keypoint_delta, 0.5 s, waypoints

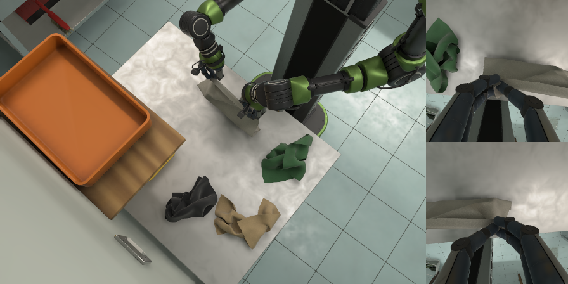R -13 1179 595, -4 100 0, -75 -3 66, 0, tips 0 -6 145, 12 3 146, -12 4 147. L 122 1185 459, -1 100 -4, -76 2 65, 0, tips 0 6 145, 12 -3 147, -12 -5 147. Base. Camera 2141, 0 96 28, 100 0 0

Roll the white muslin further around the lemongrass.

R523520528504500504504500504t500525485i500481490m500480489 L522520527506500506506500506t500475484i500520489m500522489 B500500500
